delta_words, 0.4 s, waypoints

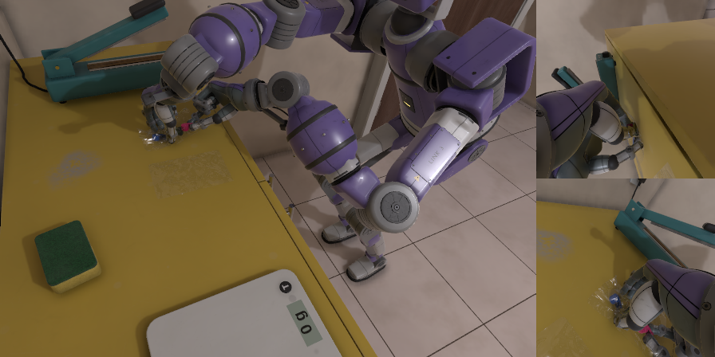R -188 473 590, 0 100 1, -69 -1 73, 36, tips 15 21 124, 24 73 125, 6 73 125, -10 40 65. L -127 461 611, -79 49 -38, 43 0 -90, 0, tips 16 -37 124, 16 -55 125, 6 -45 64, -10 -42 57. Camera 488, 5 71 70, 100 -7 0

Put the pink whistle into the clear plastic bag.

R down 1 close 1t499500500i500499500m500500500r500500499 L left 9 down 8 near 5 tipaway 0t500494499i501508498m500500500r500501501
